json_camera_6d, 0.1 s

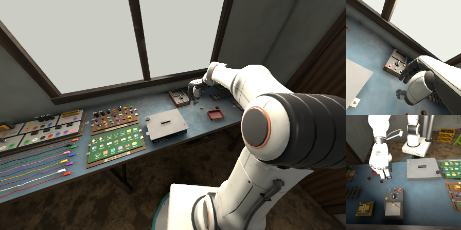R 142 -99 793, 0 70 72, -26 -69 67, 31, tips 21 40 176, 34 93 178, 10 93 178, -14 57 94, -30 56 84. Base. Head 4 45. Camera 606, 0 -70 -71
{"arm": {"position": [0.142, -0.099, 0.793], "rotation": [-0.965, 0.187, -0.183, -0.261, -0.691, 0.673], "gripper": 0.031, "thumb": [0.021, 0.040, 0.176], "index": [0.034, 0.093, 0.178], "middle": [0.010, 0.093, 0.178], "ring": [-0.014, 0.057, 0.094], "little": [-0.030, 0.056, 0.084]}, "base": [0.000, 0.000, 0.000], "head": [0.076, 0.794]}

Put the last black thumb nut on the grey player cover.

{"arm": {"position": [0.188, -0.111, 0.810], "rotation": [-0.952, 0.223, -0.211, -0.307, -0.686, 0.659], "gripper": 0.031, "thumb": [0.021, 0.040, 0.176], "index": [0.034, 0.093, 0.178], "middle": [0.010, 0.092, 0.178], "ring": [-0.014, 0.057, 0.093], "little": [-0.030, 0.056, 0.084]}, "base": [0.000, 0.000, 0.000], "head": [0.077, 0.794]}
